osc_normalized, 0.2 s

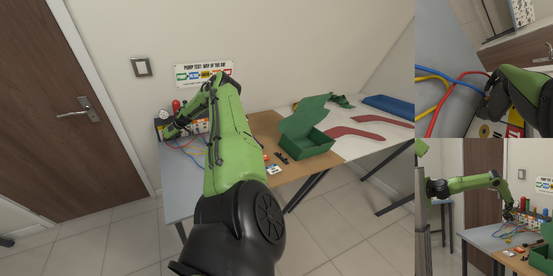R 499 -595 36, 22 -47 -86, 75 64 -16, 11, tips 17 29 107, 18 66 107, 7 44 74, -10 40 66. Base. Head -69 40. Camera 81 -80 572, 28 -71 -64, -93 -36 0

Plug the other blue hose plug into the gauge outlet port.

[-0.001, -0.003, -0.001, 0.000, 0.000, 0.000, 0.78, 0.000, 0.000, 0.000, -0.004, -0.001, 0.006, 0.000, 0.000, 0.000, 0.000, 0.000, 0.000, 0.000, 0.000, 0.000, 0.000, 0.000]
